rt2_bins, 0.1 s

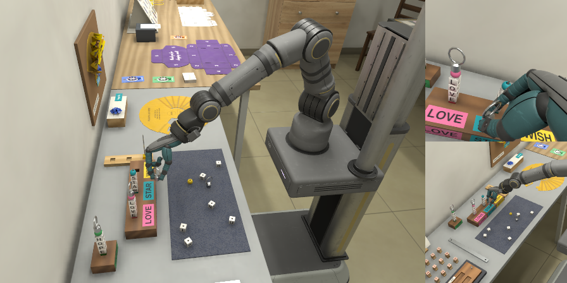R 575 213 103, 12 44 -89, 96 -28 -1, 4, tips 13 27 105, 13 49 106, 5 37 57. Camera 546 812 665, -15 -78 -60, -99 15 5

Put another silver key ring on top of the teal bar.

0 133 125 131 128 128 142 255 128 128 128 128 127 127 128 128 128
